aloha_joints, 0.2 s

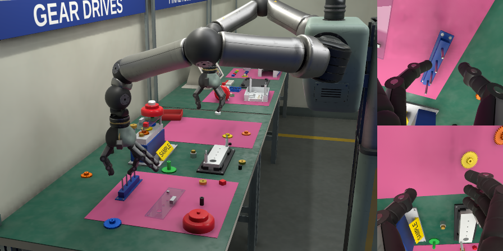R joints 118 41 -127 108 -67 14 -28, 517 -252 137, 0 0 -100, -100 0 0, 71, tips 0 -46 145, 23 44 147, 0 44 147, -23 44 147. L joints 103 32 -127 64 -67 23 -40, 650 346 88, 0 0 -100, 95 30 0, 39, tips 0 37 145, 23 -103 129, 0 -20 147, -23 -103 129. Torso joints 719. Base. Camera 115 1469 642, 26 -91 -32, -96 -27 -1
[1.799, 0.564, -2.217, 1.113, -1.175, 0.398, -0.697, 0.31, 0.000, 0.037, 0.145, 0.023, -0.103, 0.129, 0.000, -0.020, 0.147, -0.023, -0.103, 0.129, 2.055, 0.719, -2.209, 1.879, -1.175, 0.247, -0.480, 0.57, 0.000, -0.046, 0.145, 0.023, 0.044, 0.147, 0.000, 0.044, 0.147, -0.023, 0.044, 0.147, 0.719, 0.000, 0.000, 0.000]

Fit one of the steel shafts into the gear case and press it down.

[1.799, 0.564, -2.217, 1.113, -1.176, 0.398, -0.696, 0.20, 0.000, 0.025, 0.145, 0.023, -0.103, 0.129, 0.000, -0.016, 0.147, -0.023, -0.103, 0.129, 2.055, 0.716, -2.209, 1.880, -1.176, 0.244, -0.476, 0.57, 0.000, -0.045, 0.145, 0.023, 0.043, 0.147, 0.000, 0.043, 0.147, -0.023, 0.043, 0.147, 0.719, 0.000, 0.000, 0.000]
